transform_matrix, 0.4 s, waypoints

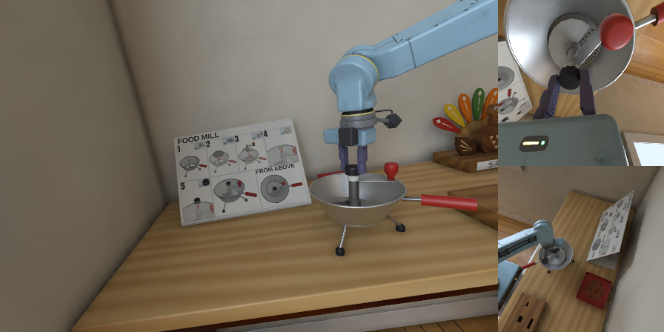R 438 308 165, 0 0 -100, -87 -49 0, 31. Camera -30 531 338, 96 3 -26, -2 -99 -17
matrix: 0.491 -0.871 0.004 0.438 -0.871 -0.491 -0.001 0.308 0.003 -0.003 -1.000 0.165; gripper: 0.031

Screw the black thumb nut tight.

matrix: -0.307 -0.952 0.014 0.437 -0.952 0.307 0.004 0.322 -0.008 -0.012 -1.000 0.163; gripper: 0.020
